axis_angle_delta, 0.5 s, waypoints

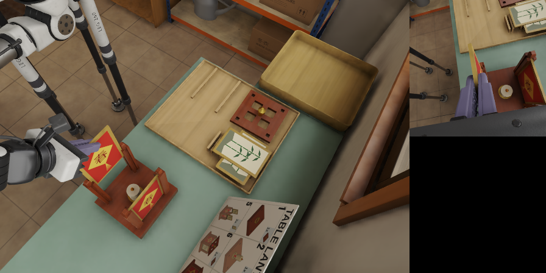R 711 -103 318, -19 62 -77, 96 29 0, 4. Base. Camera 1050 -83 875, -33 31 -89, 62 78 4

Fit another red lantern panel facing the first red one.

position: 0.0 0.0 -9.4; gripper: 0.0
base: 0.0 0.0 0.0
